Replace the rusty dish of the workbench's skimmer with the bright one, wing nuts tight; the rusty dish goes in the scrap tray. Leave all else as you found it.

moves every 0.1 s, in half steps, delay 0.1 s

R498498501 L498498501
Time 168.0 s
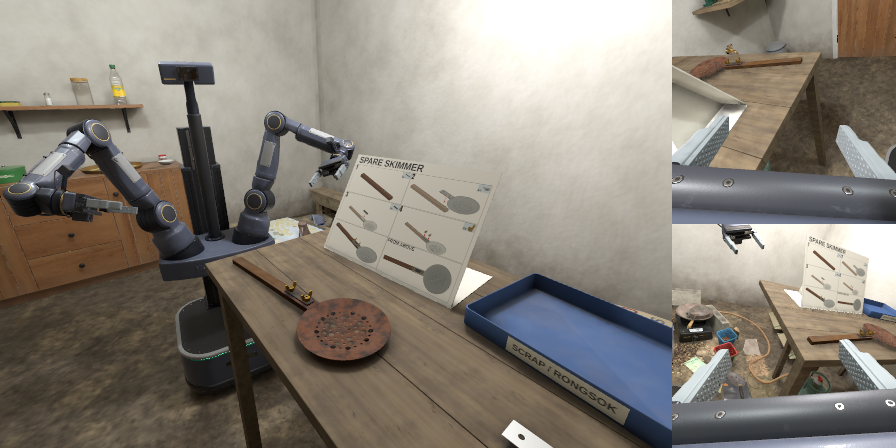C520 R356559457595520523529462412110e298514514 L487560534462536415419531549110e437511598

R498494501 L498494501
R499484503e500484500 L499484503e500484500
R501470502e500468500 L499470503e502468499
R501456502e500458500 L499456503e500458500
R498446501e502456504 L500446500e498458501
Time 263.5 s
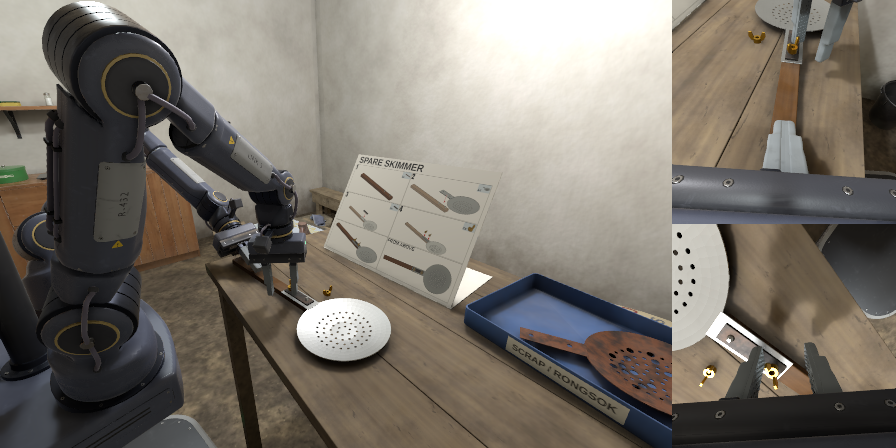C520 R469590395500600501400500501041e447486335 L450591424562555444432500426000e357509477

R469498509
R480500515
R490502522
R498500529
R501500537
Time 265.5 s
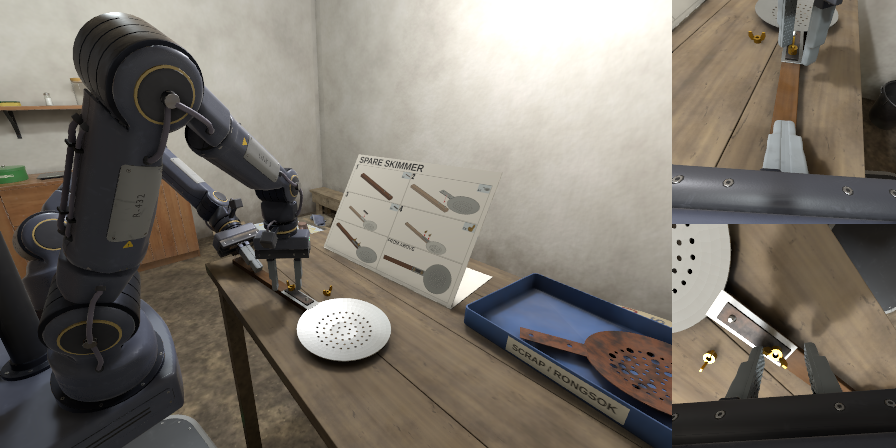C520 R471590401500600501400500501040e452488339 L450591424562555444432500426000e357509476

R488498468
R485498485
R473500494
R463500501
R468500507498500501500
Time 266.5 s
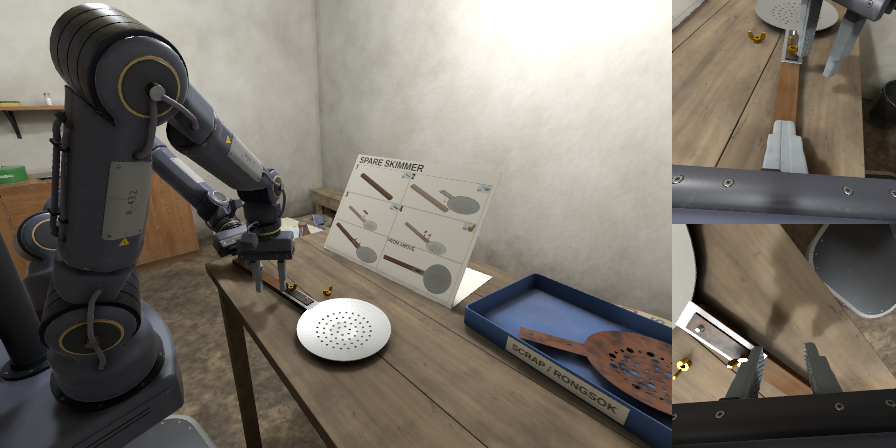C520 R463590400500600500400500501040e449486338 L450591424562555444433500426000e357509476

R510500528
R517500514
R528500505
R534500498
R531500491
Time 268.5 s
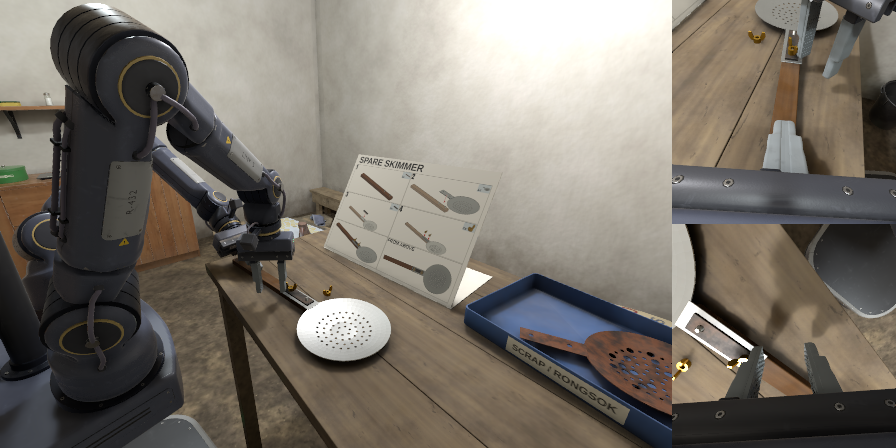C520 R463590400500600500400500501041e449486338 L450591424562555444433500426000e357509476

R510500528e524512515
R516500512
R528500503
R534500498
R531500491
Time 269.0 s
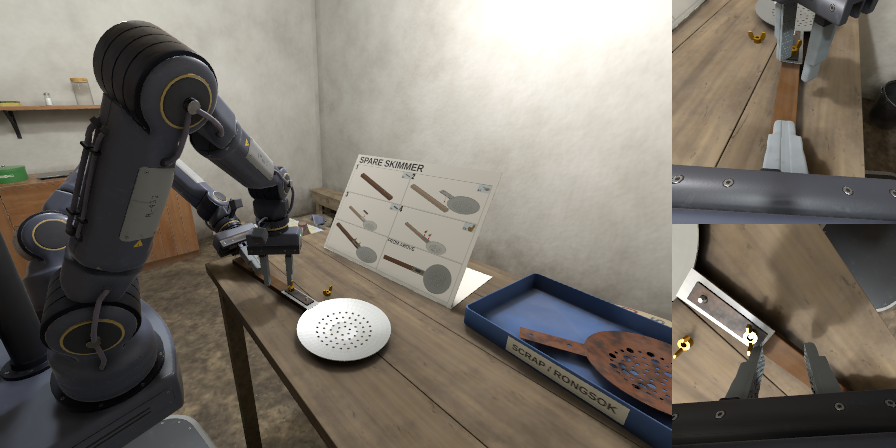C520 R467590406500600500400500501040e454489342 L450591424562555444433500426000e357509476

R519500483
R509500476
R502500471
R496500462
R493500459
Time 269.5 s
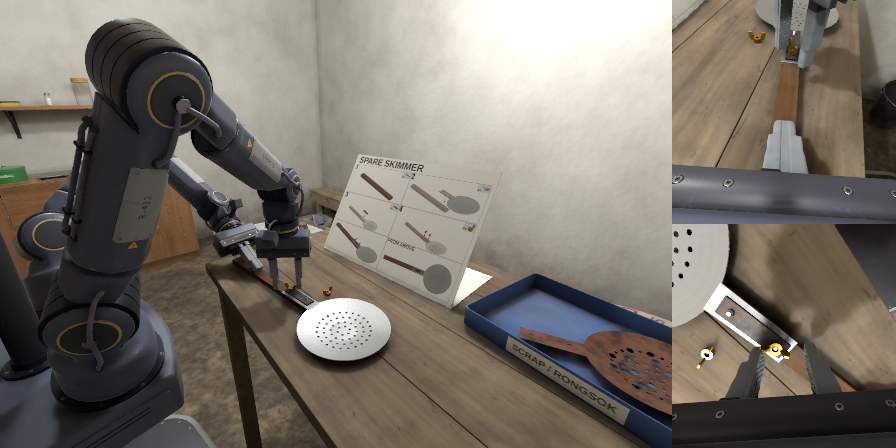C520 R471591402500600500400500501040e453488339 L450591424562555444433500426000e357509476

R487500471
R485500487
R501500502
R519498513
R524494524
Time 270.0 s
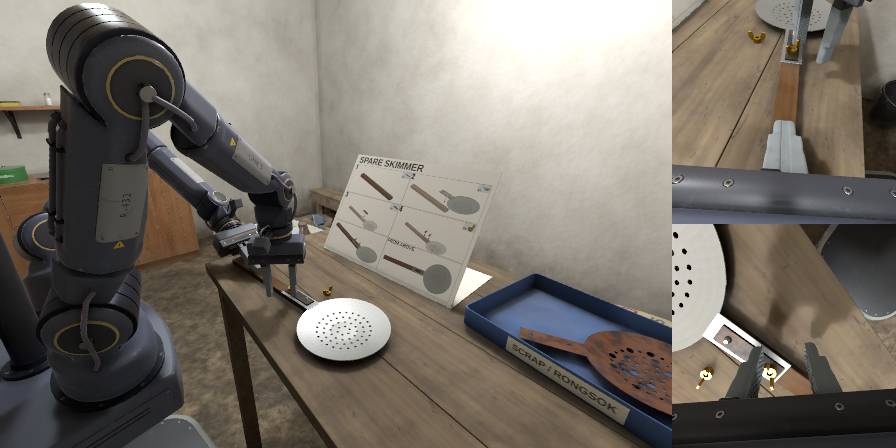C520 R470591396500600500400500501040e449487336 L450591424562555444432500426000e357509476

R517490528
R506492519
hold
hold
hold
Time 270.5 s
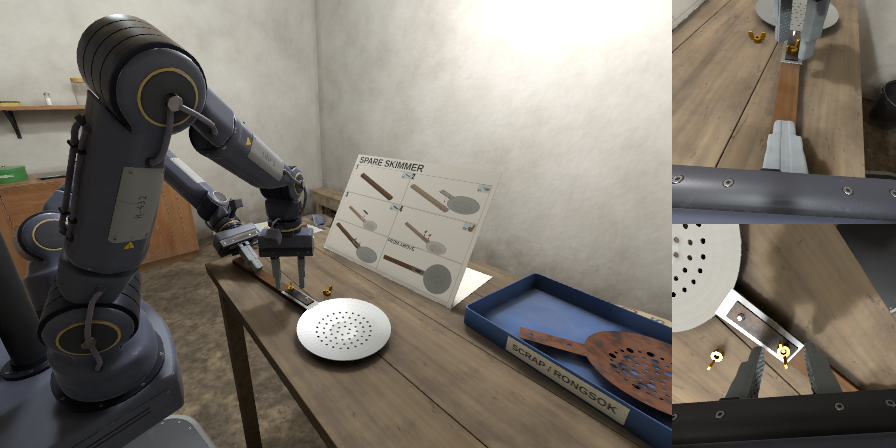C520 R473589401500600500400500501040e452488339 L450591424562555444433500426000e357509476

R502498499500482500460
R502498499500468500500
R500500500500476500500
hold
hold
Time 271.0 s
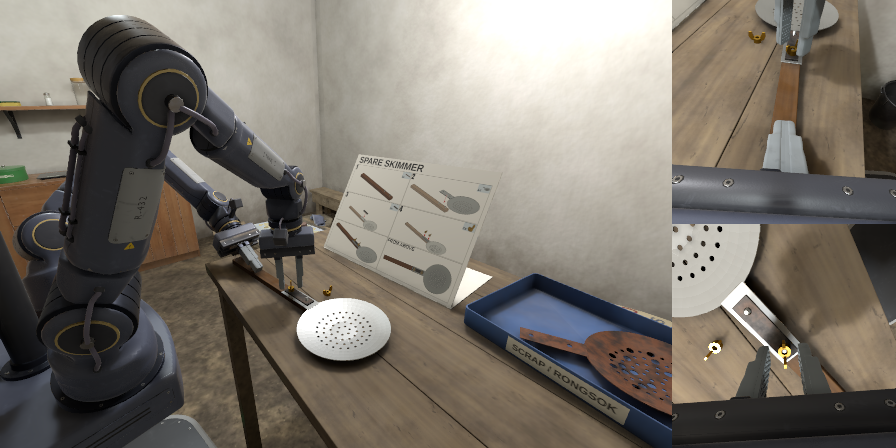C520 R473589401500600500401500486021e453488338 L450591424562555444433500426000e357509476

hold
hold
hold
R499500498500538500500
R499500498500578500500
R499500498500594500500
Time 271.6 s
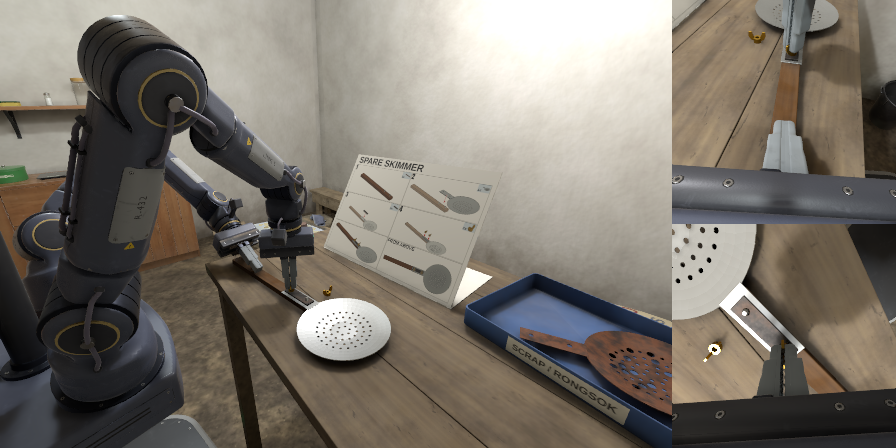C520 R473589401500600500400500496002e452488339 L450591424562555444433500426000e357509476

R500498500500594500500
R500498500500596500500
R500498500500594500500
R499498498500598500500
R499498498501592502500
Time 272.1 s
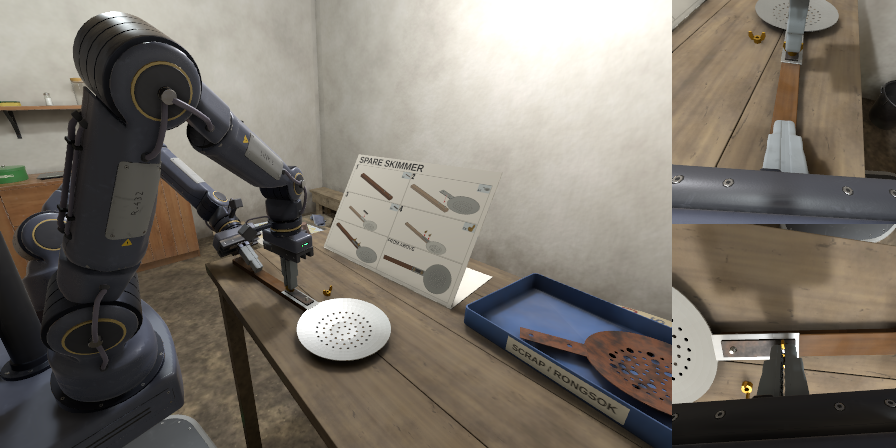C520 R473589401500600500431500573002e450487340 L450591424562555444432500426000e357509476

R500498500501558502500
R500498500500526500500
hold
hold
R500498500500504500512
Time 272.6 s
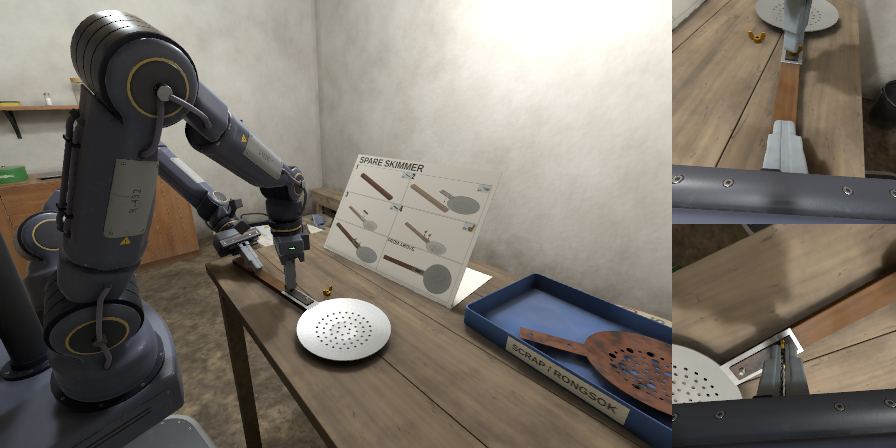C520 R473589401500600500467500595002e449486341 L450591424562555444433500426000e357509476

hold
hold
hold
R499498498
R499484498
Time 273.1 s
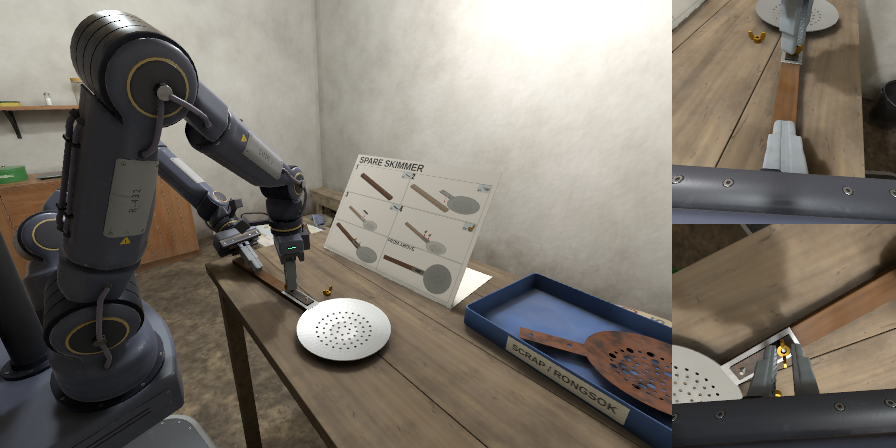C520 R474589401500600500469500595014e449486341 L450591424562555444433500426000e357509476

R500470500500496500526
R505466502500478500500
R513474501500456500500
R520488500500438500500e510506493
R523498503500426500500
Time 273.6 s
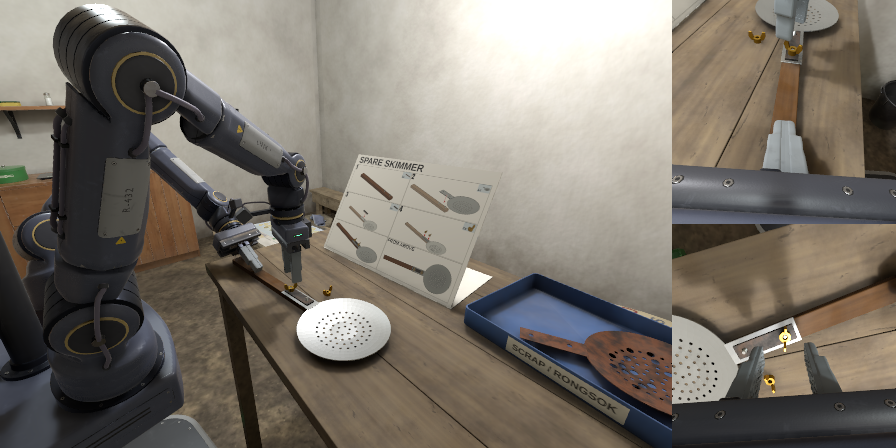C520 R475582401500600500449500586040e447486339 L450591424562555444432500426000e357509476

R528504503500420500500
R526504504500418500500
R525504502500420500500
R525504502500418500500
R527504501502418499500
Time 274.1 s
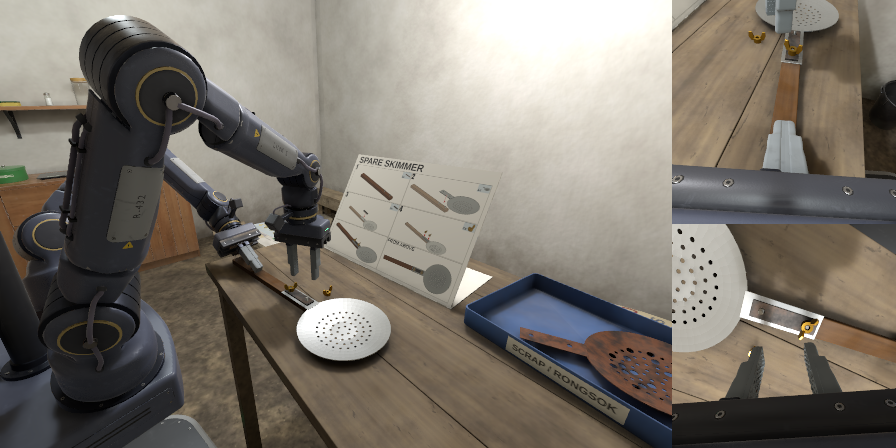C520 R482583402499600500405499531040e452488339 L450591424562555444433500426000e356509476

R525502502501420497500
R525502502499420498500
R526502504500418500500
R526502504500424500500
R521504502500432500500e522516495
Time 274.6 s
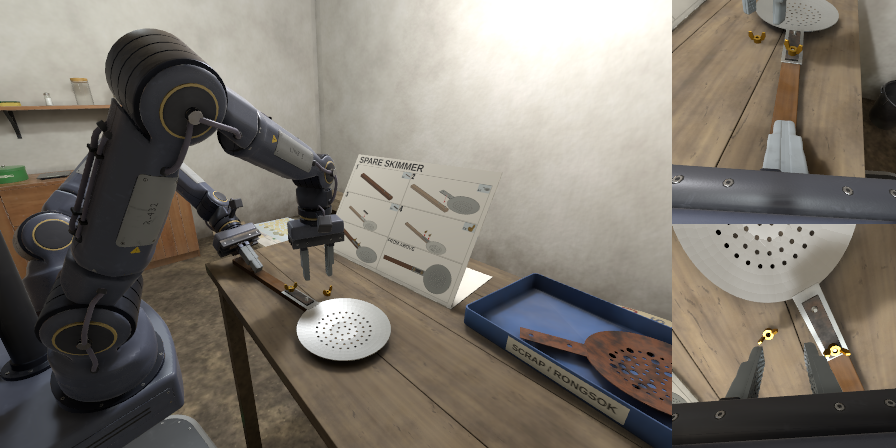C520 R489584402499600500409500459040e457491340 L450591424562555444433500426000e356509476

R518502501500442500500e519514494
R513502501502454499500e514510496
R510500502501468497500
R504500500499482498500
R502500499500492500500
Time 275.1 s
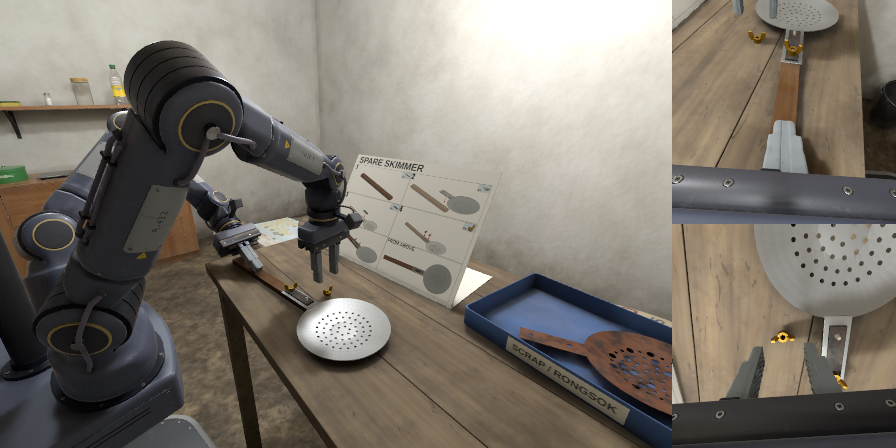C520 R493585403500600500434500424040e462494339 L450591424562555444433500426000e357509476

hold
hold
hold
R498512501
R500528500
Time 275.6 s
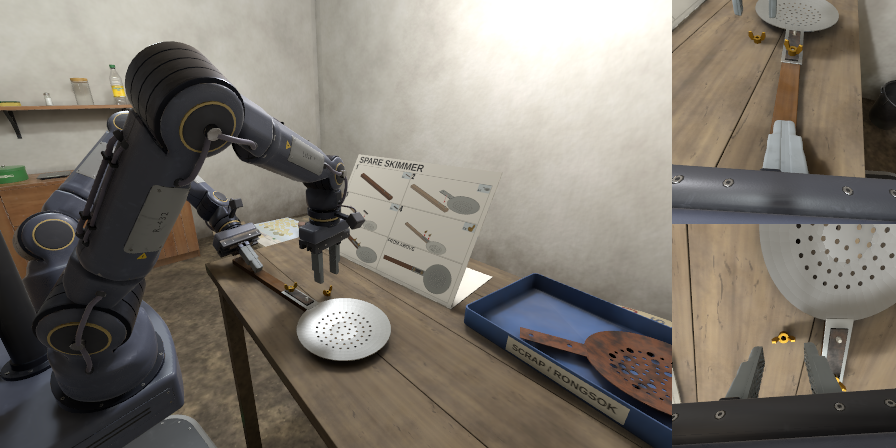C520 R493585403500600500436500423040e462494339 L450591424562555444432500426000e357509476

R500538500500498500500
R500540500
R500532500
R497522499
R497512499
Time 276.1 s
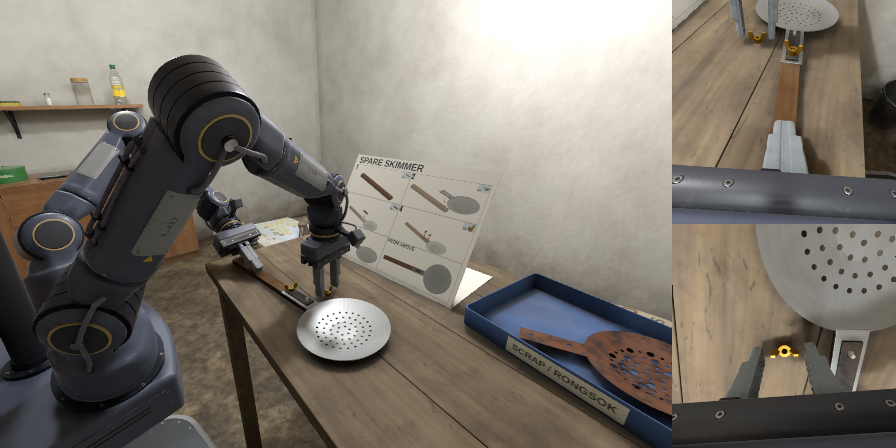C520 R494594403500600500437500423040e466497341 L450591424562555444433500426000e356509476

hold
hold
R500498500500500500482
hold
R500500500
hold
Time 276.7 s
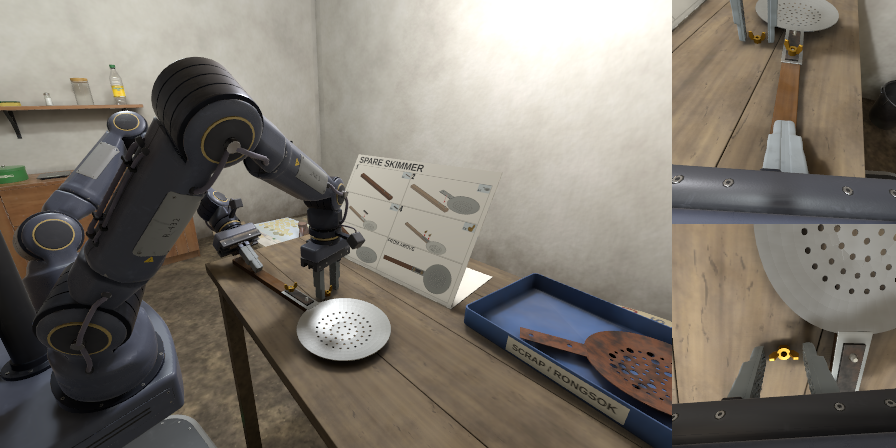C520 R493595403500600500437500422030e466498341 L450591424562555444432500426000e357509476

hold
hold
R499500498499500498492
hold
hold
hold
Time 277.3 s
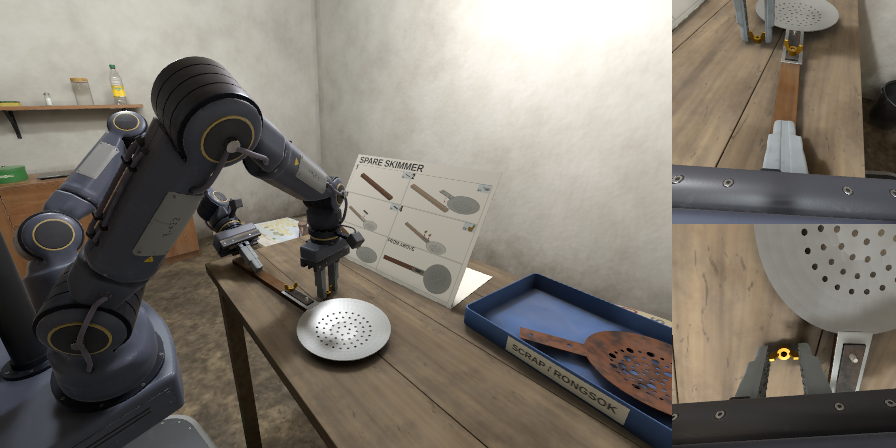C520 R494595403500600500437500422028e466497341 L450591424562555444432500426000e357509476

R500490500
R497478499
R497460497
R492450492500496500500
R481456478500484500500
R469470464500472500500
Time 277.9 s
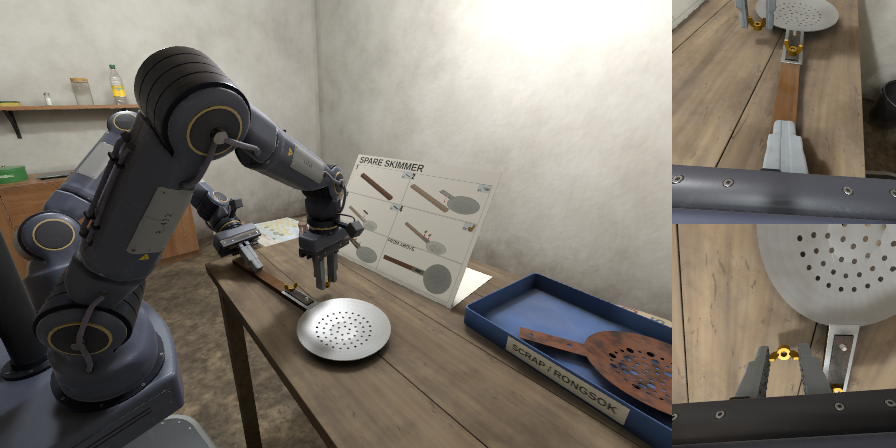C520 R493588402500600500438500422028e462495339 L450591424562555444432500426000e357509476

R460484454501466502500
R460490454500466500500
R469496465500476500500
R481498478498484501500
R491498491
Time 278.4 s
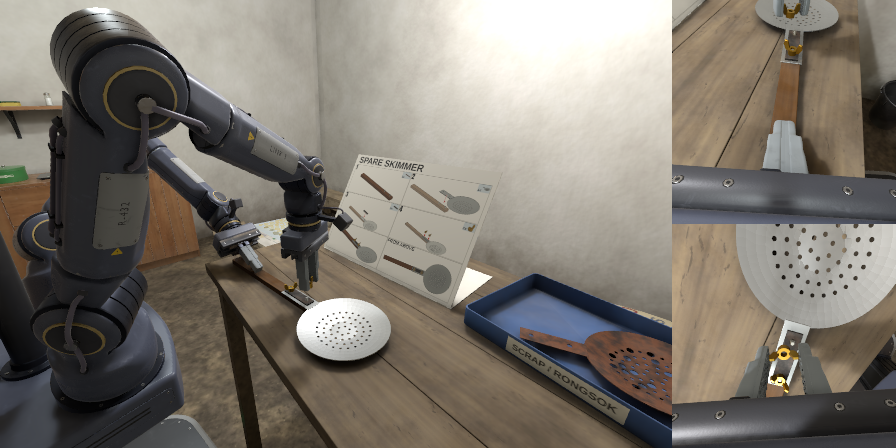C520 R484583392501600500460501408028e450488332 L450591424562555444432500426000e357509476

hold
R499500498
hold
R500502500
R500510500
R500518500
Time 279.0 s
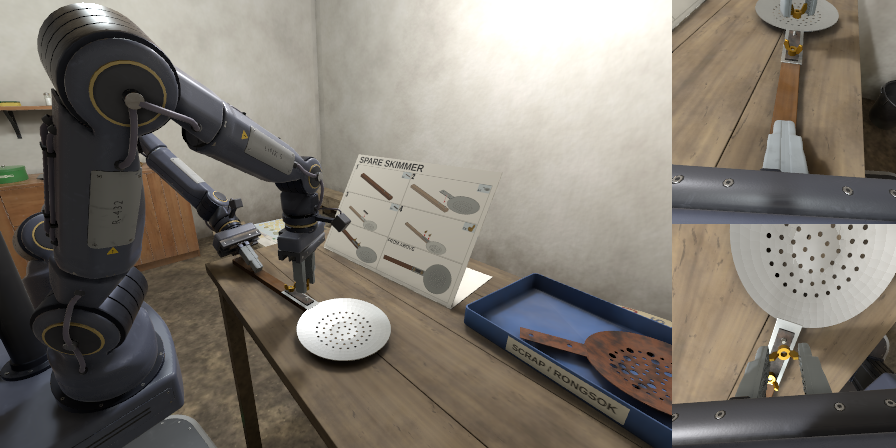C520 R483584391500600500463500407028e449488331 L450591424562555444432500426000e357509476

R499524498
R497524499502500499500
R497520499
R500512500500506500500
R500504500500544500500
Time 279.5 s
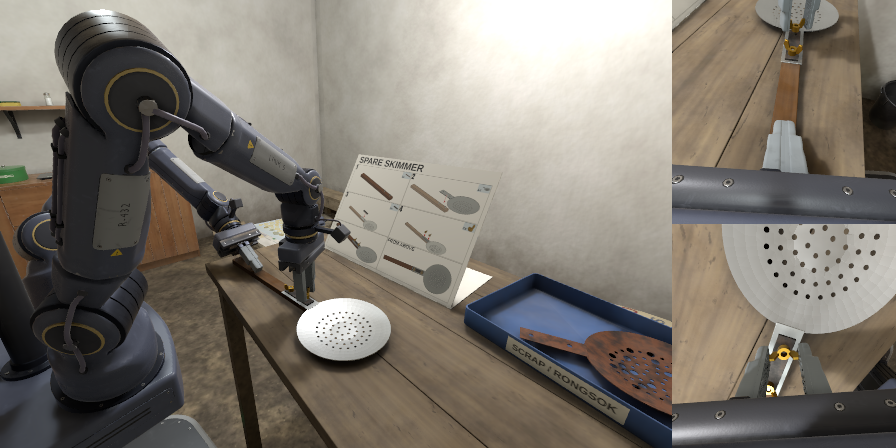C520 R483589391500600501463501407028e452489332 L450591424562555444433500426000e357509476

R500502500500584500500
R500502500500606500500
R500502500501610502500
R500502500501612502500
R500502500500604500500
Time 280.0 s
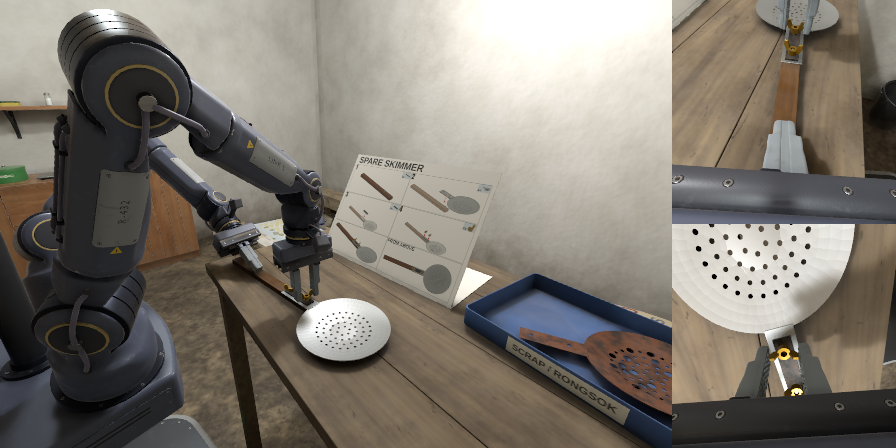C520 R483589391500600500412500452028e451488334 L450591424562555444433500426000e357509476

R500502500500564500500
R500502500500526500500
hold
hold
R500500500
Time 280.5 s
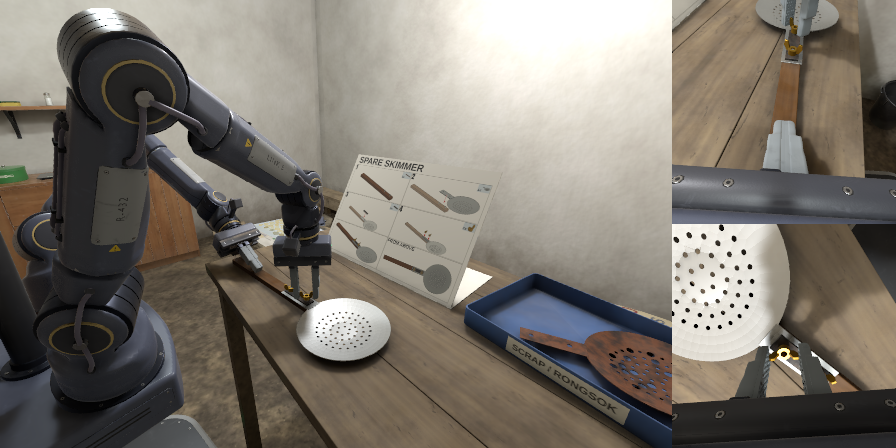C520 R483589391500600500400500500028e450488335 L450591424562555444432500426000e357509476

hold
hold
hold
R500500500500500500512
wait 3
R499500498
hold
hold
R501500517
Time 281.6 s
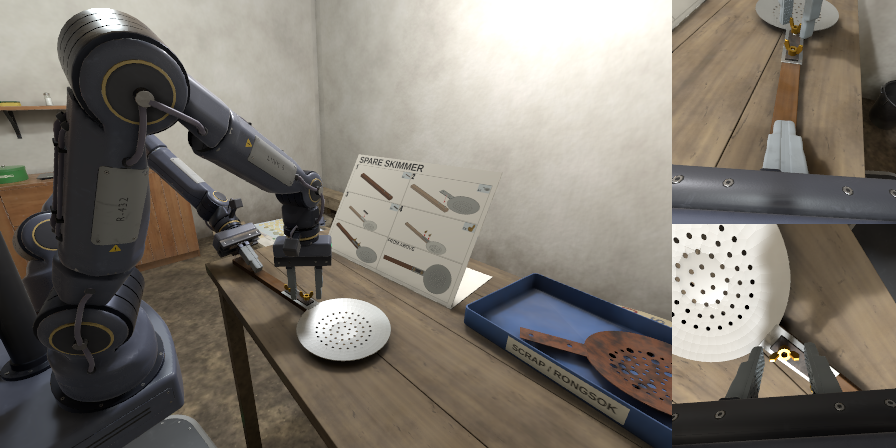C520 R483590391500600500400500501040e450488335 L450591424562555444433500426000e357509476

R507500532
R519500529
R529500516
R537500505
R539500500
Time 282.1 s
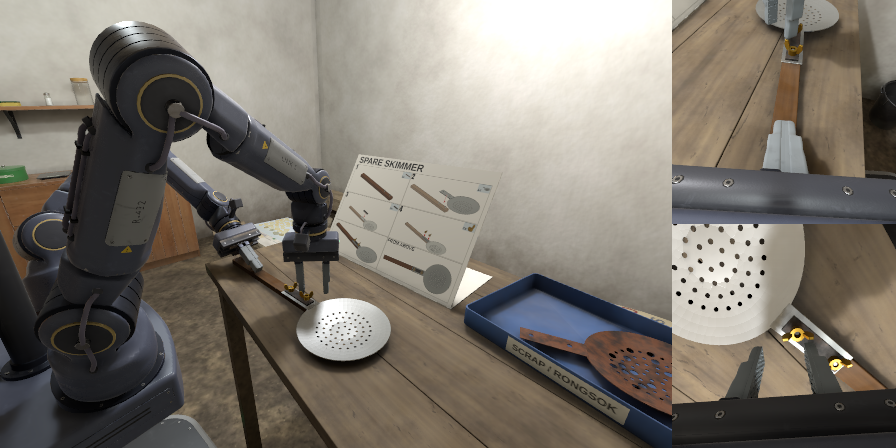C520 R488590396500600500400500500040e455490338 L450591424562555444433500426000e357509476

R529500492
R517500484
R507500477
R502500471
R496500462
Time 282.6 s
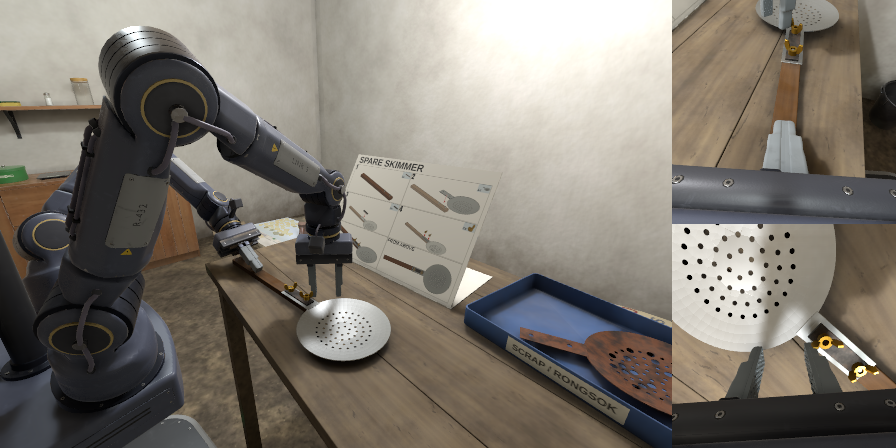C520 R493590393500600500400500500040e456491337 L450591424562555444433500426000e357509476

R495500459
R489500470
R483498486
R472498495
R465498500
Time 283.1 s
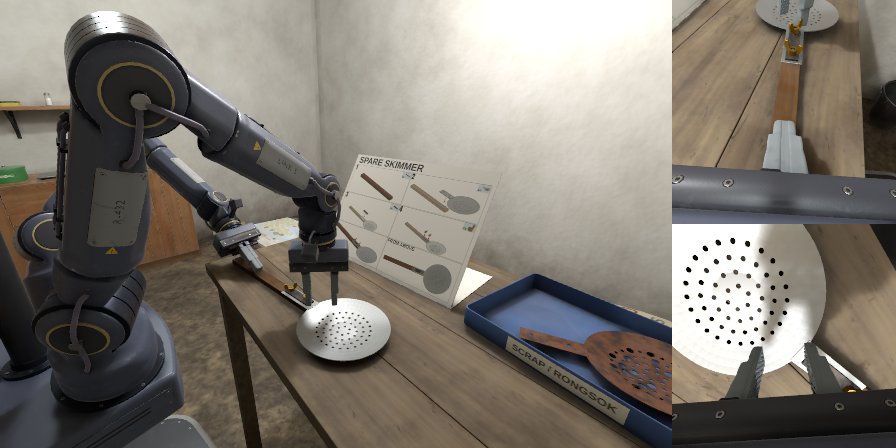C520 R491590385500600500400500501040e451488334 L450591424562555444432500426000e357509476

R468500507
R480500515
R489500525
R496500530
R501500537
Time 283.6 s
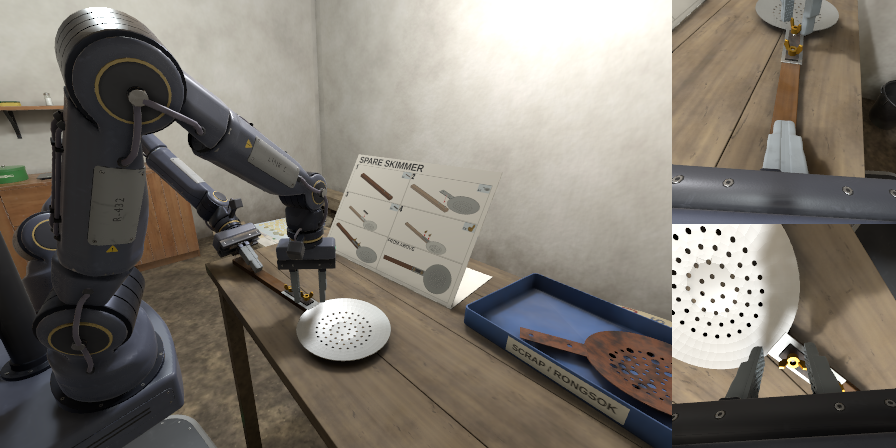C520 R485590389500600500400500500040e450487334 L450591424562555444432500426000e357509476

R506500539
R510500528
R515500515
R527498506
R534500498
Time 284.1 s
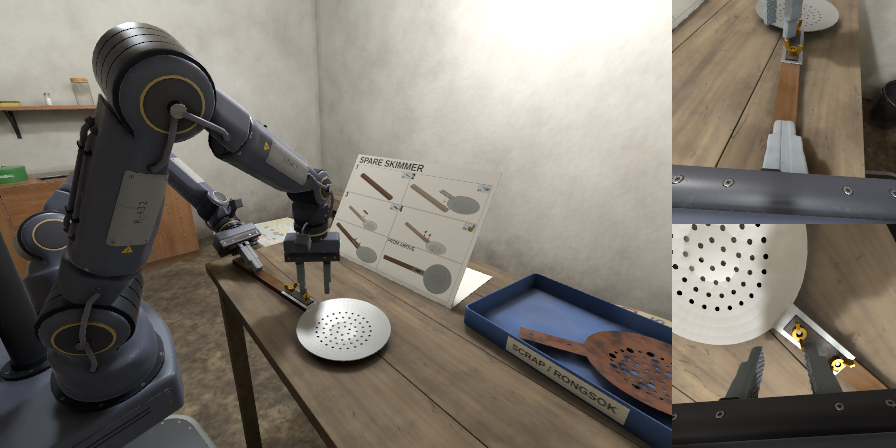C520 R488590396500600500400500500041e455490338 L450591424562555444433500426000e357509476

R531500491
R519500483
R509500476
R501500469
R496500462
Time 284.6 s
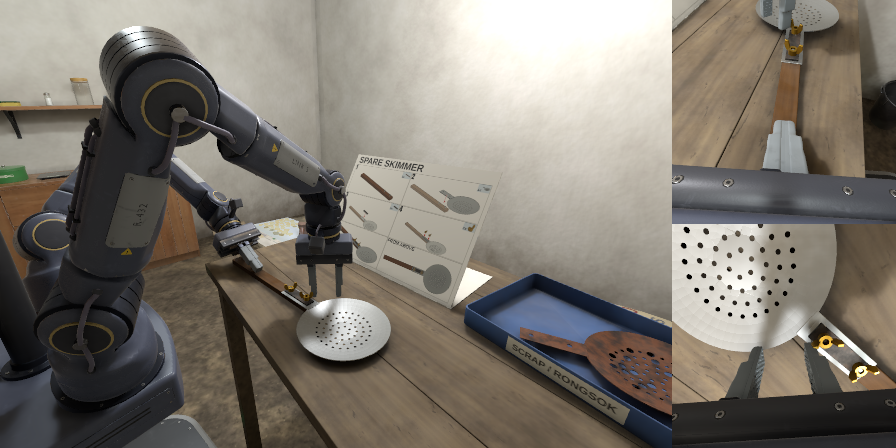C520 R493590393500600500400500501040e457491337 L450591424562555444433500426000e356509476

R493500459
R489500470
R483498486
R473498494
R465500500
